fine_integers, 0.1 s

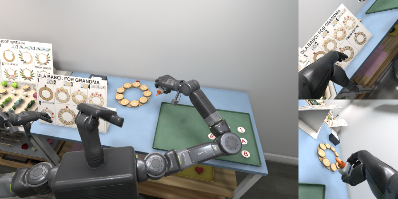R 547 -318 157, 52 14 -84, 51 74 44, 38, tips 16 19 125, 21 72 125, 5 72 125, -12 71 122, -28 69 109. L 340 308 146, 3 -3 -100, -79 61 -4, 96, tips 15 12 123, 21 -106 124, 4 -106 125, -13 -107 122, -28 -104 102. Base. Camera -246 -168 880, 70 -7 -71, -11 -99 -1
54685,-31837,15722,8962,24898,4435,3768,1570,1909,12462,2126,7161,12501,452,7193,12525,-1212,7141,12178,-2784,6878,10901,33996,30850,14593,-13876,28030,-626,9600,1506,1200,12308,2108,-10568,12423,399,-10621,12529,-1253,-10688,12155,-2813,-10438,10221,0,0,0

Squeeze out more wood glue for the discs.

52942,-35124,16326,14269,24670,5948,2276,1509,3112,12263,2079,6519,12447,400,6888,12459,-1196,6901,12082,-2773,6870,10948,33986,30846,14599,-13873,28030,-622,9600,1506,1198,12309,2108,-10566,12423,399,-10620,12529,-1253,-10688,12155,-2814,-10438,10221,0,-2,0
